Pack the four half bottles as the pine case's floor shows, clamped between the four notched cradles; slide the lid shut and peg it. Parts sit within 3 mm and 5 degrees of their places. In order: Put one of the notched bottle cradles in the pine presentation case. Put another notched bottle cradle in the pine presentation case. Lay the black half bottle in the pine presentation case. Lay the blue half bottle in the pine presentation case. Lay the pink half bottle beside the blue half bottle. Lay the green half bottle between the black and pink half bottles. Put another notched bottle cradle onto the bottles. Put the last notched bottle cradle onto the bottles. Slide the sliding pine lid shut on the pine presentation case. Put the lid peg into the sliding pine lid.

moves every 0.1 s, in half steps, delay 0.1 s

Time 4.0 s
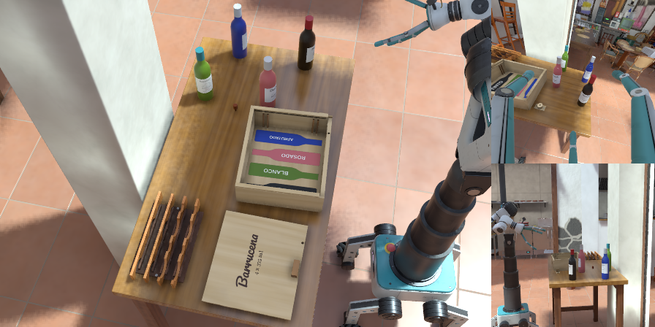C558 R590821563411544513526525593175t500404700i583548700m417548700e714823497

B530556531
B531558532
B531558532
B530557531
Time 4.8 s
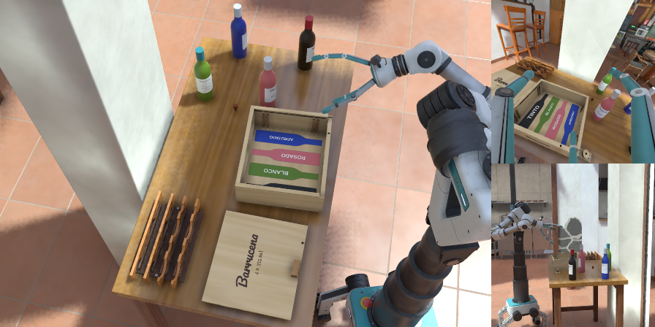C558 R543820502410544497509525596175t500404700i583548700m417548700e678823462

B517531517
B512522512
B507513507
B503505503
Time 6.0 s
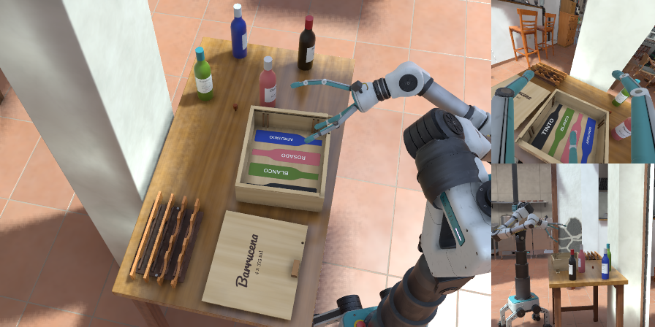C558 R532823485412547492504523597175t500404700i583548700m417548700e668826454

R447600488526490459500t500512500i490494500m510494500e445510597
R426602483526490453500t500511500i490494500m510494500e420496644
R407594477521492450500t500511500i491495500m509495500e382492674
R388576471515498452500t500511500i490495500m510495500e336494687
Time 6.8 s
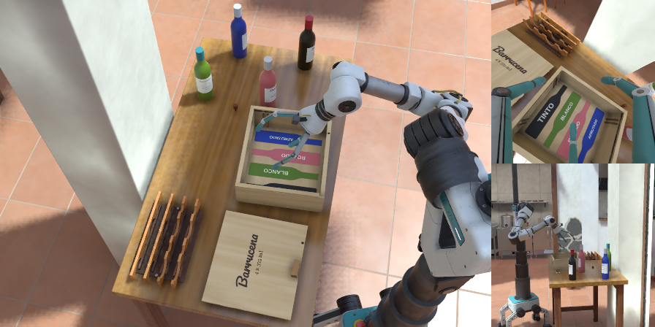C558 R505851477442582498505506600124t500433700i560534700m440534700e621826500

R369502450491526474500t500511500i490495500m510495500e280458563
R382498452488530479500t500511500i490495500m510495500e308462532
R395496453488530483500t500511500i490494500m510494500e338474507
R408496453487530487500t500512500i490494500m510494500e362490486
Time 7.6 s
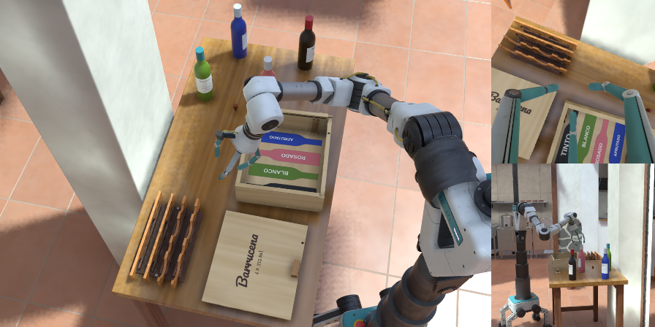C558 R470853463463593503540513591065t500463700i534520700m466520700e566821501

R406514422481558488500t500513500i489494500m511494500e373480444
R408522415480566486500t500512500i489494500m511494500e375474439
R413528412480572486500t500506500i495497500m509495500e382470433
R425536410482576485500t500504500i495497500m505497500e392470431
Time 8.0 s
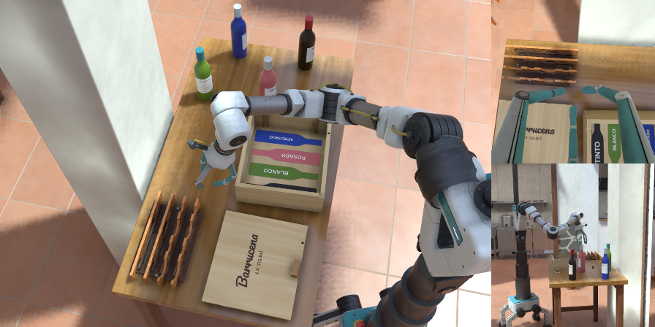C558 R456857451472596504568517571033t500479700i521512700m479512700e545818490

R436542412484576484500t500505498i494497498m505497498e405470431
R450548416486576484500t500512496i485491495m513492495e418478429
R458552421486574484500t500499500i499499500m500499500e430486427
R468554426488568485500m497502502e444492428
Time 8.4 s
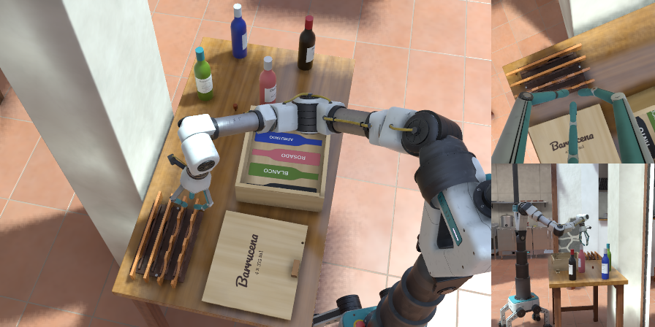C558 R446865437484599505593514535010t500488697i510506697m490506697e530814478

R476554430488564485500m493504503e454502427
R484552436490558484500
R491552442491554486500
R494544451492546488500e475504447
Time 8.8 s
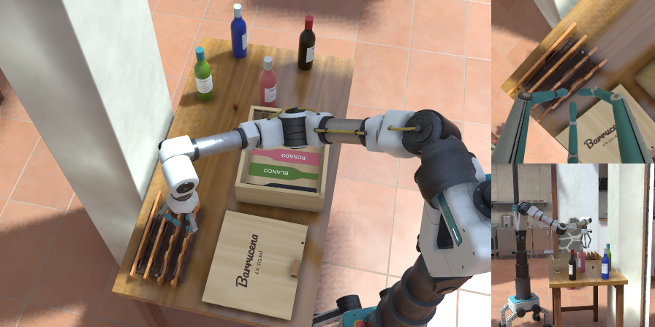C558 R442874426494600503600506499025t500481699i516509699m484509700e523815466

R497536461495538491500e479496465
R498522475496524495500
hold
hold
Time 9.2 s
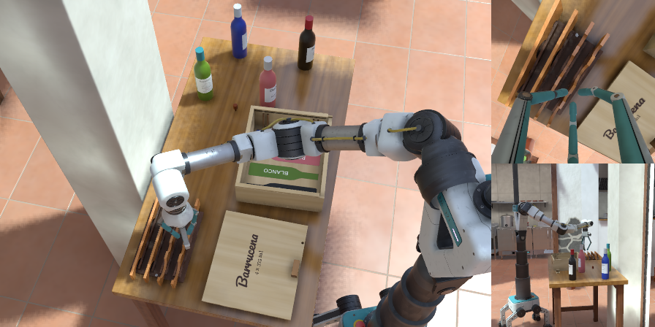C558 R442880420500600500598500479025t500481699i516509699m484509700e521815461

hold
R504498499500500500500
hold
R502502499
R503510503
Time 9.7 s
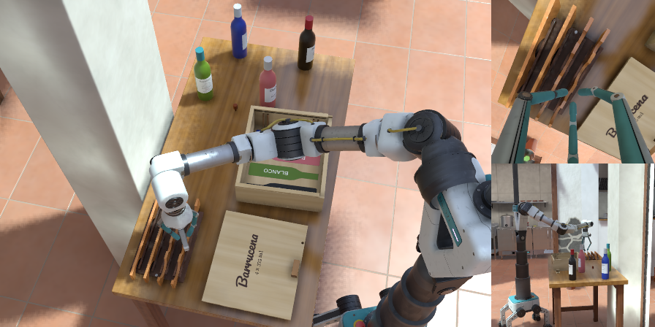C558 R441881419500600500598500478025t500481699i516509699m484509700e521815461

R504520505
R504532505
R502538506500502500500
R503540503
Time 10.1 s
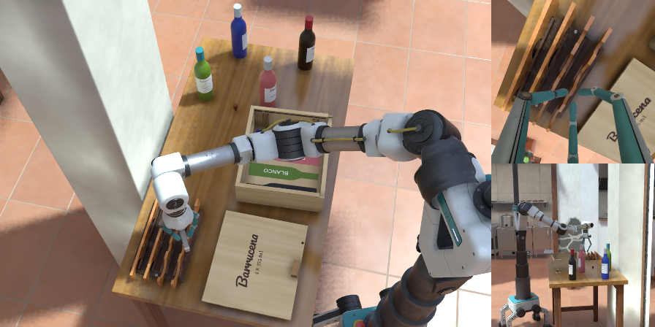C558 R442885420500600500598500478025t500481699i516509699m484509700e522816461

R503534501
R502526499
R502516499
R503508497
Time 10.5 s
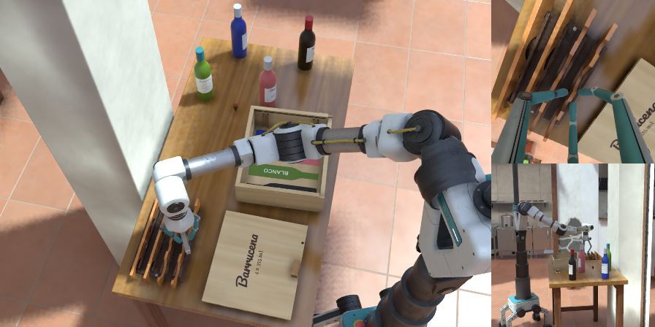C558 R442891421501600500597499478025t500481699i516509699m484509700e522817460

R503502497
hold
Rt500505500i496498500m505497500
hold
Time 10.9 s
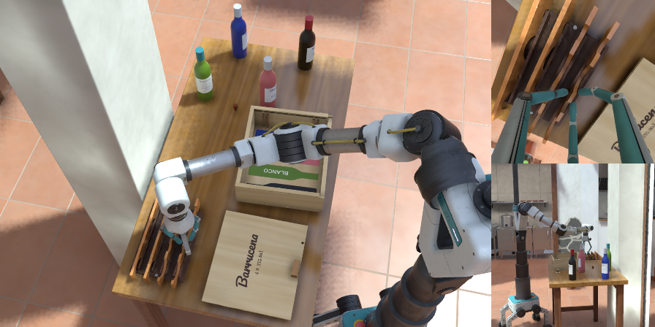C558 R442891421500600500597500478023t500482699i515509699m485509700e522818460

Rt500505500i496498500m505497500
Rt500505500i496498500m505497500
Rt500505500i496498500m505497500
Rt500499500i496498500m501499500
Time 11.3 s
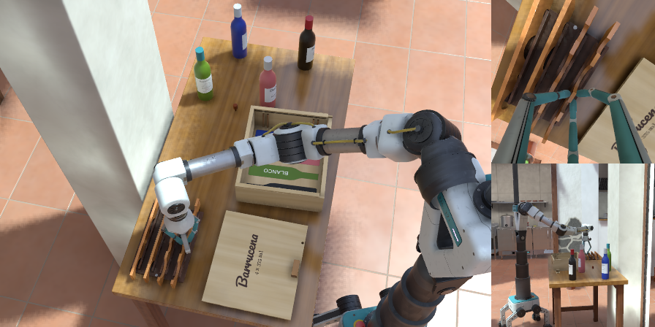C558 R442891421500600500597500478011t500488700i510507700m491506700e522818460

Rt500499500i496497500
Ri496497500
Ri496497500
Rt500508497i492494496m510494496
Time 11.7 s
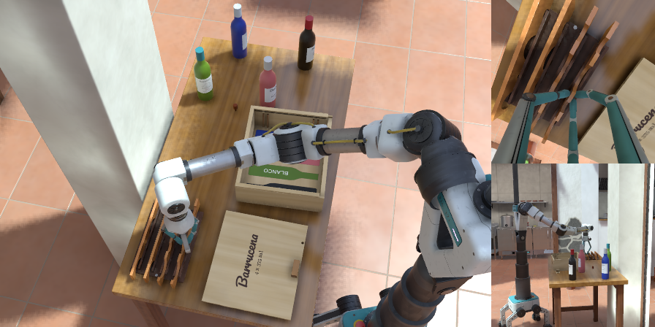C558 R442891421500600500597500478009t500486700i506505700m490505700e522818460

Rt500525490i473483485m530483485
Rt500539480i459474471m544474471
Rt500542478i454472465m547472466
Rt500540479
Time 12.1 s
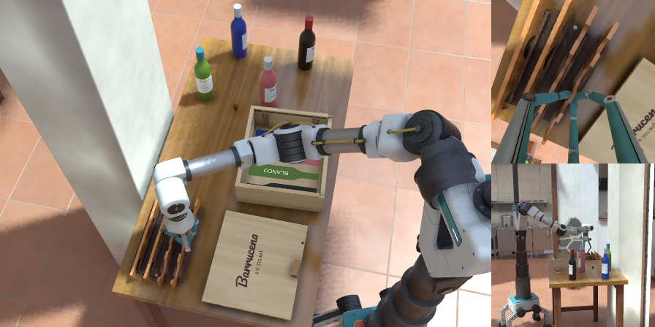C558 R442891421500600500597500478001t500490697i503504698m496504698e522818460

hold
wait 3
R504494499
hold
R504494499
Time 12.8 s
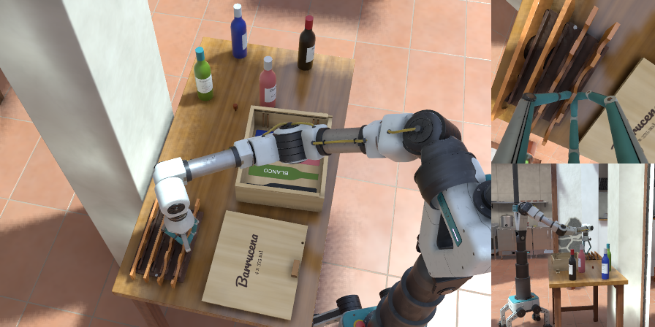C558 R442891421500600500597500478001t500490697i503505698m497505698e522818461

hold
hold
R504478499
R504460499503498501500
R497442499503490501500
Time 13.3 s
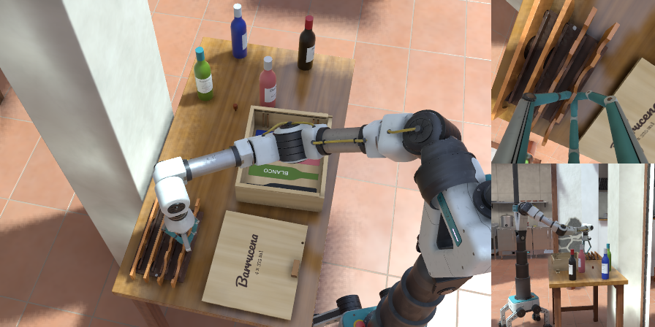C558 R442889421500600500598500478001t500490697i503505698m497505698e522817461

R492434501503480503500
R482438504504462505500
R475448507504446507500
R474456509507434508500
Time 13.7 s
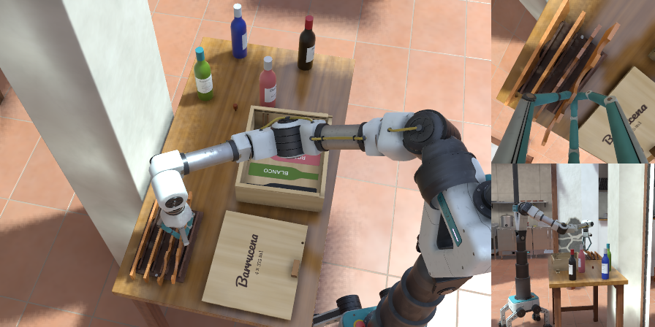C558 R439879421498600502600502495001t500490697i503505698m497505698e520812463

R474456511508426512500
R479454513509422514500
R484450516507422514500e507482532
R491446518507422514500
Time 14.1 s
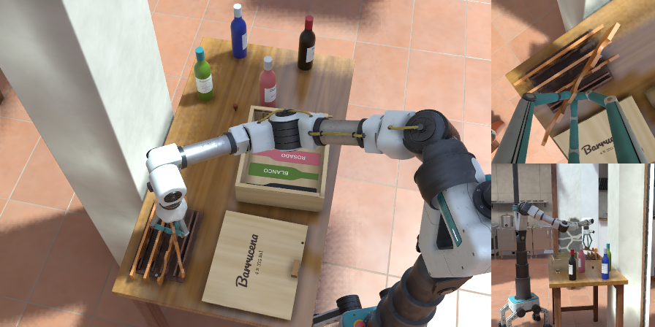C558 R434873424490599503592508537001t500490697i503505698m497505698e519808466

R498442520505422515500
R508436525506420517500
R519432530506420517500
R531428534508420516500
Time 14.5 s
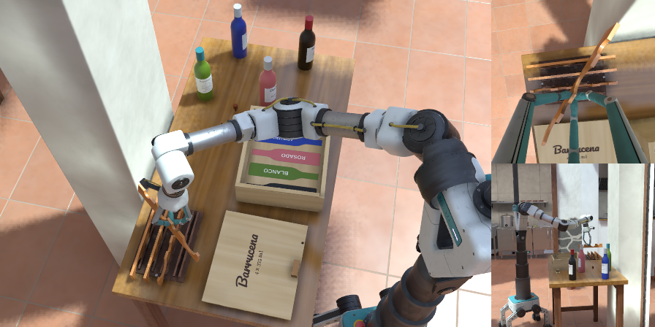C558 R434863428480598500566514573001t500490697i503505698m497505698e523805476

R540426537507420514500
R551426544506420513500
R560426551506420511500
R572432562506420511500
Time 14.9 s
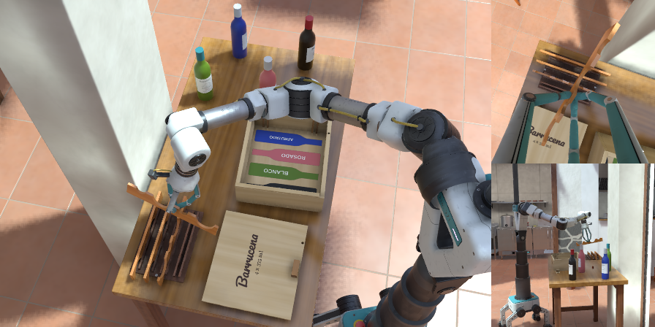C558 R440851434474596493527514595001t500490697i503505698m496505698e531799490

R581438569507422508500
R590450577508422506500
R596458583510424503500
R598472589511426501500
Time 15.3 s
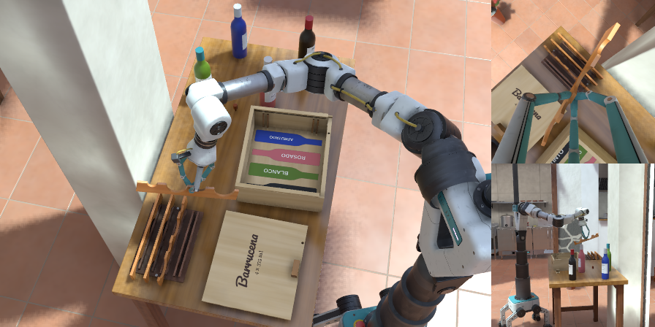C558 R454843446474596486483510598001t500490697i503505698m496505698e545791505

R600486595514428497500
R600500599515430495500
R598514602516432492500
R595526603516436492500
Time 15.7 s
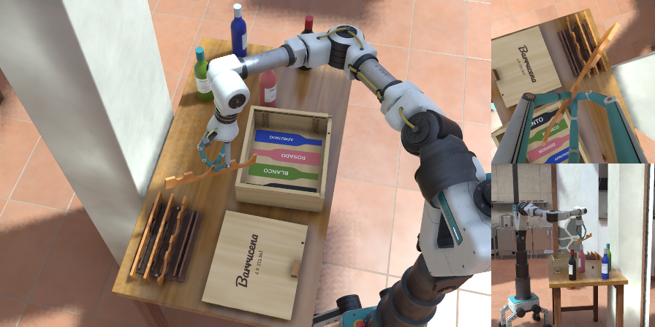C558 R470843463482597485447503584001t500491697i503505698m496505698e561779517

R592536602518438492500
R587544599518442492500
R579550595518444492500
R572552592516448492500
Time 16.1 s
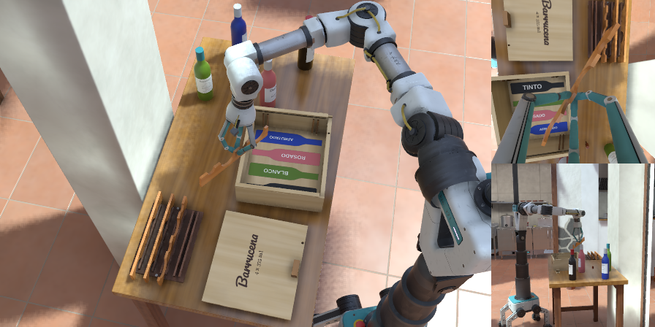C558 R484850480490599490422499562001t500491697i503505698m497505698e573765521

R565554585516454492500
R558554577514458493500
R554552570514462493500
R544544559511468494500
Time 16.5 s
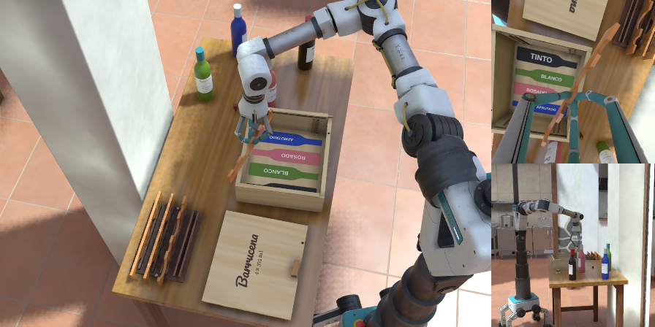C558 R494859493496600496409498541001t500491697i503505698m497505698e578757522

R535534547509474497500
R523520530
R515510514
hold
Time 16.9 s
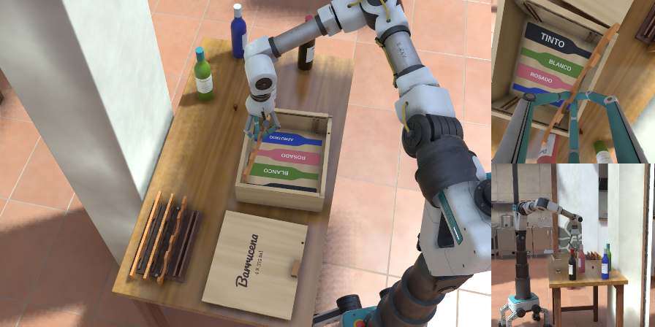C558 R499864500498600500405498530001t500491697i503505698m497505698e579755522

hold
hold
R501502497501498502500
R501508497501498504500
R501514497499498504500
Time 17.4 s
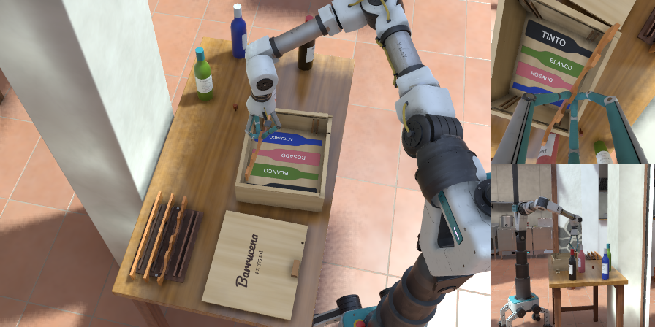C558 R499865500497600500404497529001t500491697i503505698m497505698e579755522

R501518497499498504500
R501518497499494504500
R501516497501490504500
R501510497501484502500
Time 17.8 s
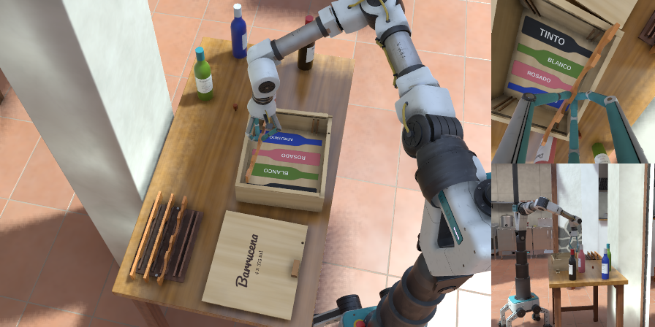C558 R498868500495600500404495527001t500491697i503505698m497505698e579755522

R501506497501480502500
R499506498500482500500
R501508497500486500500
R501510497
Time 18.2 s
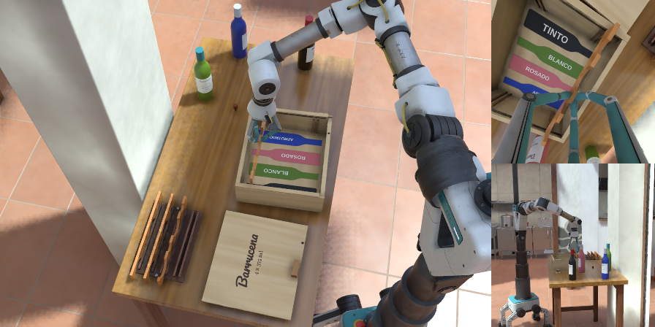C558 R498870500495600499402495517001t500491697i503505698m497505698e579756522

R504512499
R504514499500498500500
R504516499
R501514497
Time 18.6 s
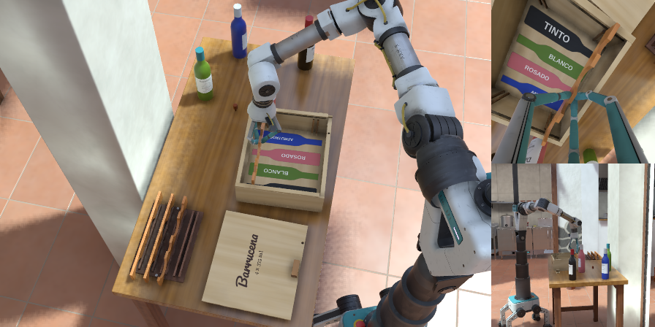C558 R498873500495600499401495515001t500491697i503505698m497505698e578757522

R501510497
R501506497
hold
hold
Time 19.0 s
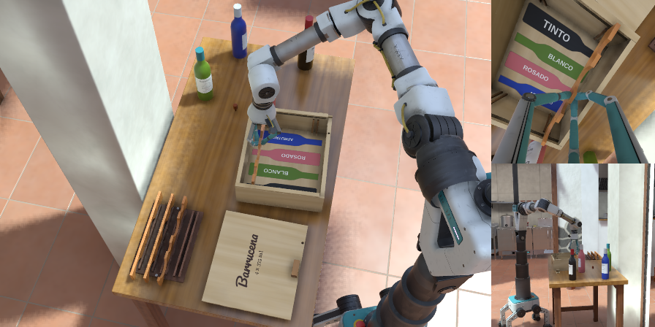C558 R498874500495600499401495515001t500491697i503505698m496505698e578758522

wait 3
R503502497
R501508497
R501518497
R501526497
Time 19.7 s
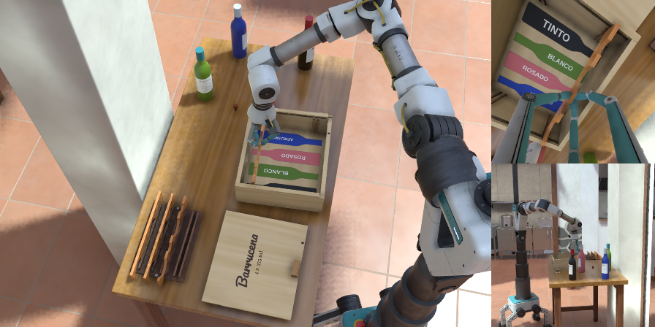C558 R498876500495600499401495515001t500491697i503505698m496505698e577759522

R503532497
R504536499
R504540499
R504542499
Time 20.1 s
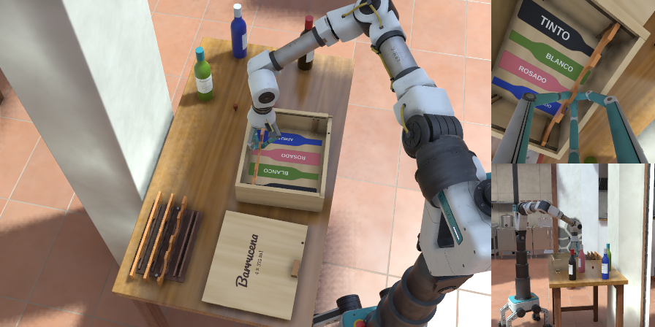C558 R498881500495600499401495515001t500491697i503505698m496505698e576763522

R503540497
R503538497
R501532497501500502500
R501526497
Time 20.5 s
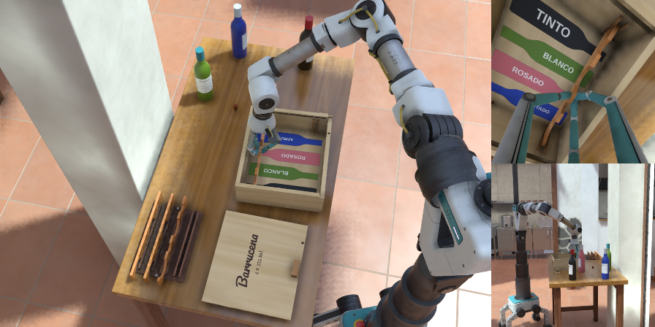C558 R498888500495600499401495515001t500491697i503505698m496505698e574767522

R501518497
R503510497
R502504499
hold
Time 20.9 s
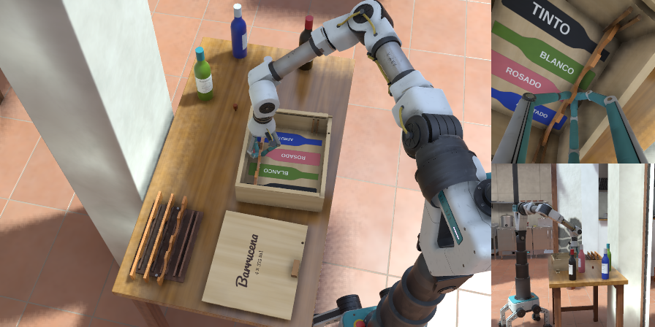C558 R498892500494600499401494515001t500491697i503505698m496505698e574769522

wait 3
Rt500530486i464477476m536477477
Rt500510496i487492494m513492494
Rt500499500i501500500m500500501
Rt500499500i501501500m499501500
Rt500499500i501501500m499501500
Rt500499499i501500499m499500499
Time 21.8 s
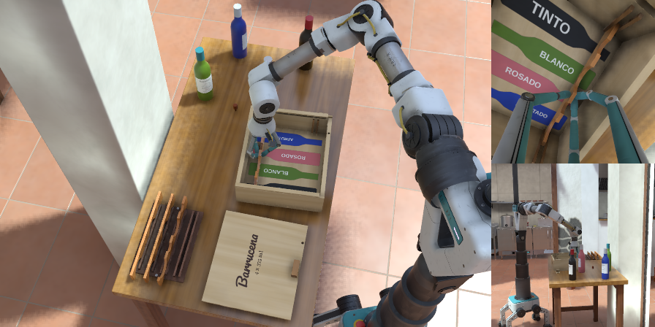C558 R498892500494600499401494515007t500488698i505507699m494507699e574769522

R503498497t500497499i502501499m498501499
Rt500497500
R503494497
R501478497t500499501i506502501m495501501
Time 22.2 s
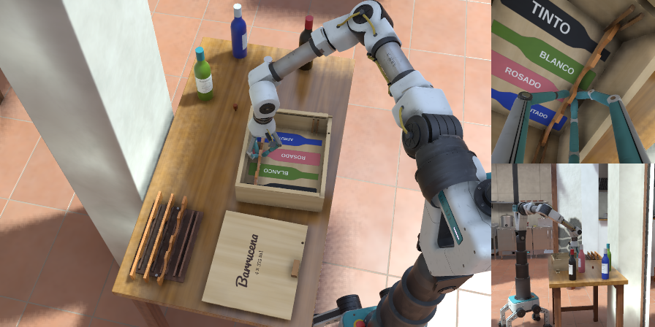C558 R498892500494600499401494515012t500484697i507507698m492507698e574769522

R501458497t500500501i506501501m494501501
R501432497t500500501i506501501
R501414496m497501501
R496406495501504502500t500499501
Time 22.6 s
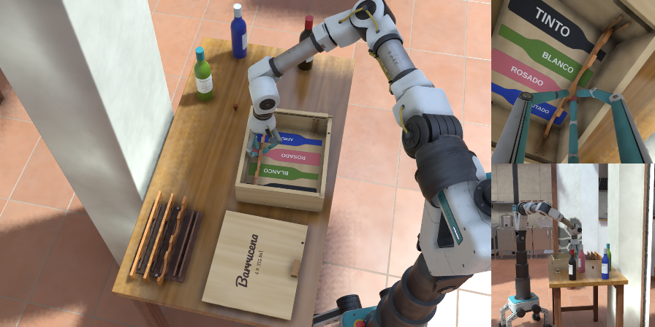C558 R498883500494600499401494515019t500484699i514509699m487508699e576763522

R486406490501510504500t500497501i503501501m497501501
R468414481503522508500i502501500
R450424473505534513500
R432434462506546517500i501500500m499500500
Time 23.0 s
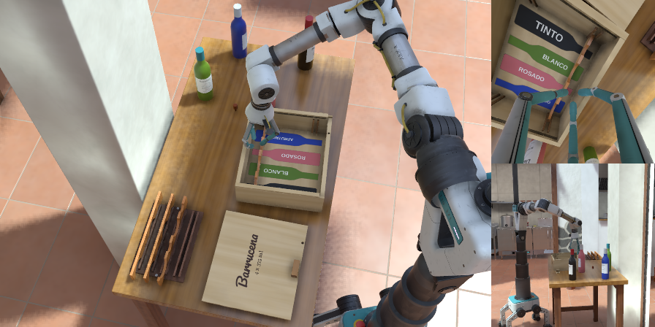C558 R493869498490600502404490525024t500481699i516509699m484509700e577758522

R419440454505554521500
R409444445501560523500
R402448436500564523500
R398454429496568525500
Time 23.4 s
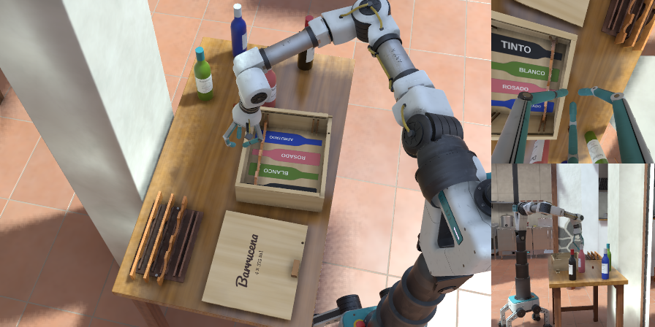C558 R478861491480598508418479553025t500481699i517509700m484509700e572768521

R392460421491572524500
R392468414485576524500
R394476407481576524500
R399486403476576523500
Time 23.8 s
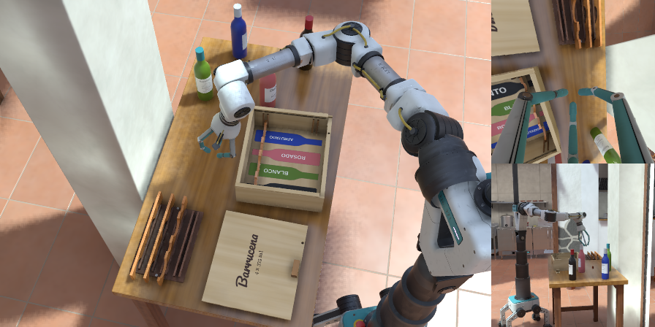C558 R460855478472595511449476583025t500481699i517509700m484509700e558786514

R405494402474576522500
R412504399473576520500
R419512401472576518500
R428518400469576515500
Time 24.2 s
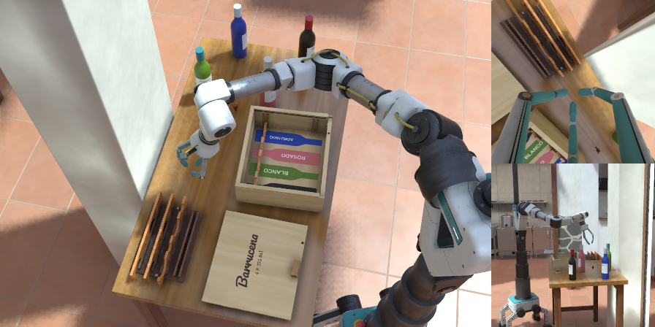C558 R445856462466594510491486599025t500481699i517509700m484509700e544798502

R435524404468576513500
R443528408470578510500
R451532411470578506500
R458536415472578503500
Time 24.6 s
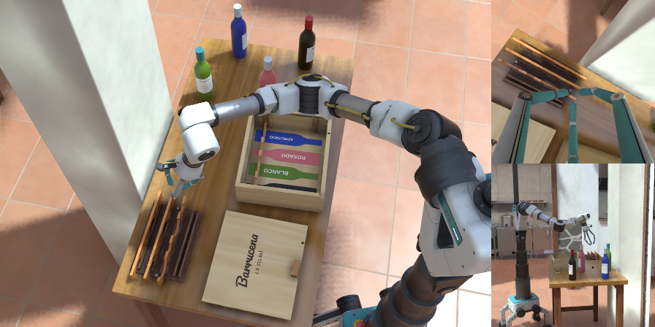C558 R434861447465593509534504594025t500481699i517509700m484509700e534807488

R465538421472578499500
R473538427473578496500
R479538433477580493500
R486538439478580491500
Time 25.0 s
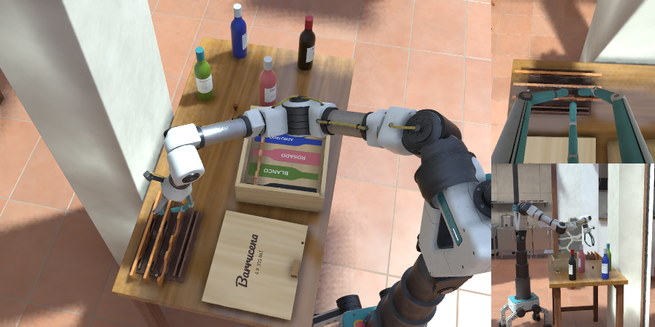C558 R429867435471595508571515569025t500481699i517509700m484509700e526812474

R491538448478578486500
R495536455480576486500e463496436
R500534462482574483500
R504528469483570482500
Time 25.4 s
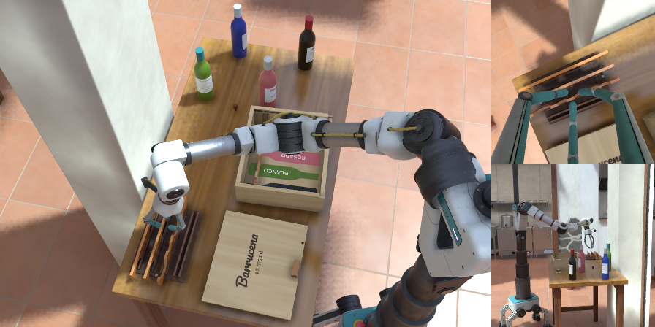C558 R428874427483598507594514531025t500481699i517509700m484509700e520813463

R509526476485566482500e474482460
R509522482488560483500e478482467
R511520488488554485500e480484473
R509516490491546486500e487490475
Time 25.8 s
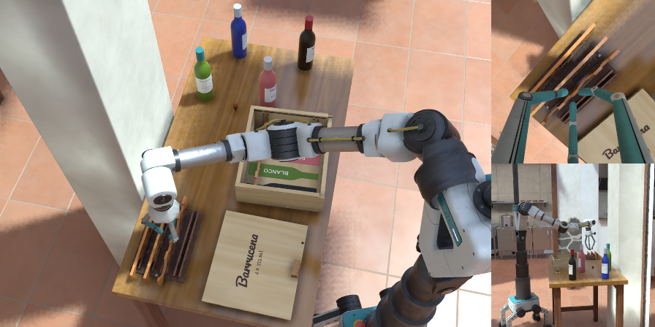C558 R430879424495600503600505495025t500481699i517509700m484509700e517810457

R510512492492538490500
R508506493496524493500
hold
hold
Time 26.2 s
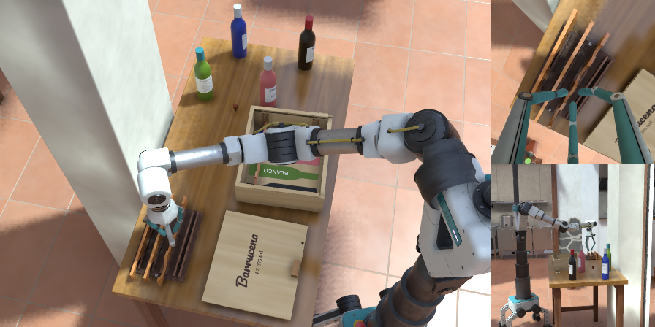C558 R431881423500600501598500479025t500481699i517509700m484509700e516810455

hold
hold
R502504499
R503514501
R503528501
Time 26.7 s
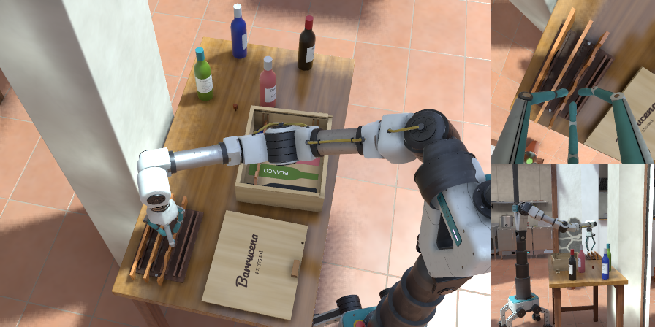C558 R431882423500600500598500478025t500481699i517509700m484509700e516810454

R504536501498502501500
R504538499
R504536499
R504530499
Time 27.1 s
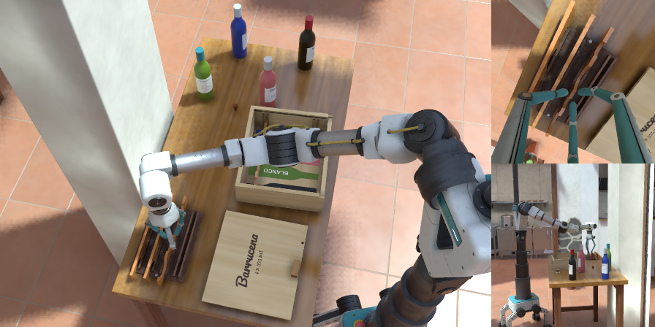C558 R431888423500600500597500477025t500481699i517509700m484509700e516812453

R504522499
R504512499
hold
hold
